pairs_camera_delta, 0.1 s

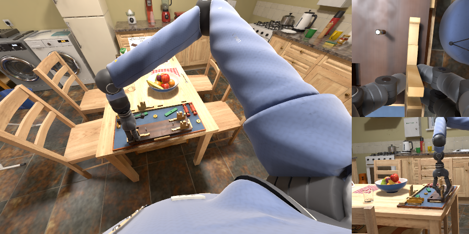R -238 110 692, 2 69 72, 26 69 -67, 6, tips 0 -15 176, 15 14 178, -15 14 178. Base. Camera 671, 0 -65 -76

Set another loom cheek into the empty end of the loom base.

position x=+0 y=+5 z=+5 grip=-6 thumb thumb_x=+0 thumb_y=+18 thumb_z=-9 index index_x=+0 index_y=-14 index_z=-6 middle middle_x=+0 middle_y=-14 middle_z=-6 | base forward=+0 left=+0 turn_left=+0.0
